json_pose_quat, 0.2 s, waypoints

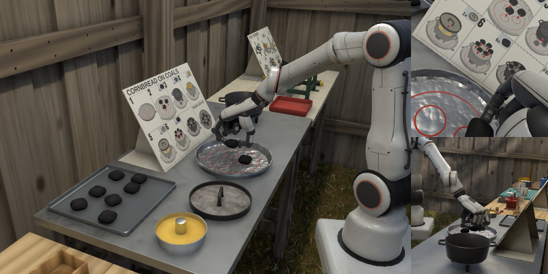R 450 -377 35, 1 0 -100, 94 -35 1, 23, tips 24 36 154, 24 97 156, 9 64 89, -15 61 79, -31 60 72. Base. Camera 437 864 638, 8 -91 -42, -99 -10 2
{"arm": {"position": [0.450, -0.377, 0.035], "rotation": [0.002, 0.822, 0.569, 0.003], "gripper": 0.023, "thumb": [0.024, 0.036, 0.154], "index": [0.024, 0.097, 0.156], "middle": [0.009, 0.064, 0.089], "ring": [-0.015, 0.061, 0.079], "little": [-0.031, 0.060, 0.072]}, "base": [0.000, 0.000, 0.000]}

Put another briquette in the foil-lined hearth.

{"arm": {"position": [0.450, -0.377, 0.036], "rotation": [0.001, 0.822, 0.569, 0.001], "gripper": 0.008, "thumb": [0.024, 0.040, 0.154], "index": [0.024, 0.093, 0.154], "ring": [-0.014, 0.061, 0.079], "little": [-0.030, 0.059, 0.072]}}
